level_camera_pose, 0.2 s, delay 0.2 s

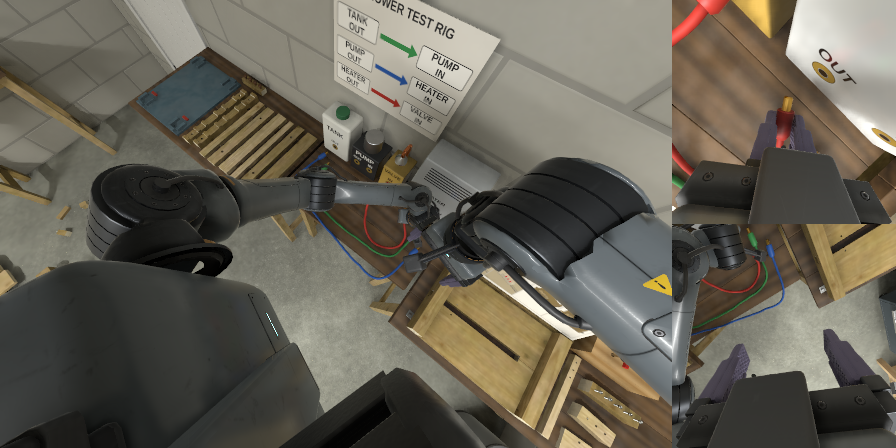R 191 449 79, 0 100 0, 52 0 -85, 94. L 271 822 302, 4 93 36, 99 0 -10, 20. Base. Camera 870, 0 95 31, 100 0 0
R548612270500600500552500415094 L568705325504593536599500490020 B500500500

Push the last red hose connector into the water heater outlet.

L568702327514593533592500461000
